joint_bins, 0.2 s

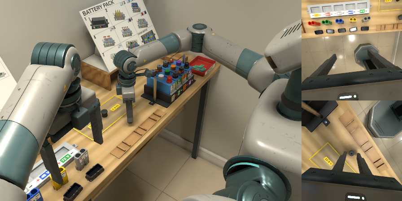R joints 90 30 -92 100 -90 89 30, 609 -127 41, -1 -1 -100, -63 78 0, 42. L joints 124 56 -92 120 -60 102 -113, 451 288 292, 0 0 -100, 0 -100 0, 128. Torso joints 618. Base. Camera 81 565 803, 41 -67 -62, -85 -53 0

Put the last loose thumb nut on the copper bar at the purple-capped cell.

128 128 128 128 128 128 127 84 128 128 128 128 128 128 128 255 128 128 128 128
